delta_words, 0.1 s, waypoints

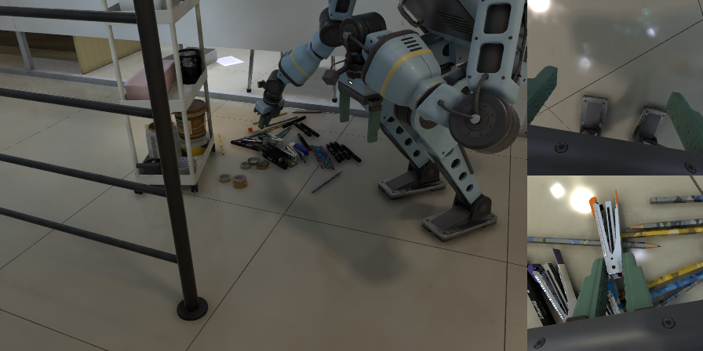R -33 758 1733, -27 91 31, 73 -2 68, 17. L 190 449 996, 0 100 0, -35 0 93, 110. Camera 812, -2 49 87, 100 4 0

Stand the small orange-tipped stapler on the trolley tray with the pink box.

R up 16 near 5 tipnear 1 cw 1 tipleft 1 close 1 L right 0 tipaway 0
